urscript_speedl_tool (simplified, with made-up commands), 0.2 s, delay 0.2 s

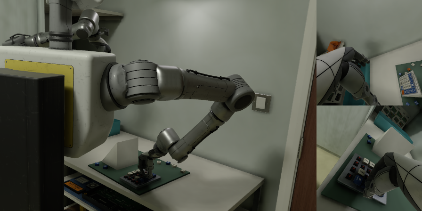R -17 581 1223, 0 100 0, -67 0 75, 0, tips 19 44 122, 20 57 123, 7 47 80, -11 43 71. L -253 128 1415, 0 100 0, -32 0 -95, 104, tips 9 10 133, 25 -112 135, 6 -113 135, -11 -113 131. Base. Camera 621, 1 20 98, 100 -7 0

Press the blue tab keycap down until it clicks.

right: speedl(in_tool([0.001, -0.001, 0.010, 0.00, 0.00, 0.00]), a=5)
right: rq_move(255)
right: set_thumb([0.000, 0.000, 0.000])
right: set_index([0.000, 0.000, 0.000])
right: set_middle([0.000, 0.000, -0.008])
right: set_ring([0.000, 0.000, -0.012])
left: speedl(in_tool([0.000, 0.000, 0.000, 0.00, 0.00, 0.00]), a=5)
left: rq_move(0)
left: set_thumb([0.000, 0.000, 0.000])
left: set_index([0.000, 0.000, 0.000])
left: set_middle([0.000, 0.000, 0.000])
left: set_ring([0.000, 0.000, 0.000])
set_base([0.000, 0.000, 0.00])
